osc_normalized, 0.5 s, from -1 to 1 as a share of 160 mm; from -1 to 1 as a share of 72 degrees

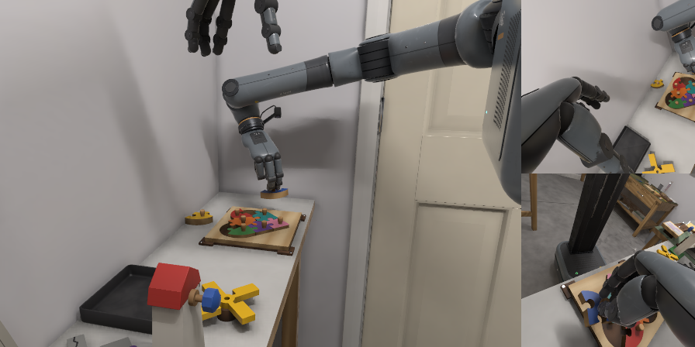R 548 -355 90, -10 -13 -99, -67 74 -2, 1, tips 17 39 123, 25 59 124, 6 54 124, -14 42 57. L 450 -2 402, 0 0 -100, -96 26 0, 96, tips 17 13 122, 29 -106 123, 6 -107 125, -18 -107 121. Base. Camera 181 509 376, 41 -87 -27, -91 -42 1

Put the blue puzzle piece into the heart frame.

[0.175, 0.447, -0.006, -0.053, 0.028, -0.632, 1.00, 0.000, 0.000, 0.000, 0.000, 0.000, 0.000, 0.000, 0.000, 0.000, 0.000, 0.000, 0.000, 0.000, 0.000, 0.000, 0.000, 0.000, 0.000, -1.00, 0.000, 0.000, 0.000, 0.000, 0.000, 0.000, 0.000, 0.000, 0.000, 0.000, 0.000, 0.000, 0.000, 0.000, 0.000]
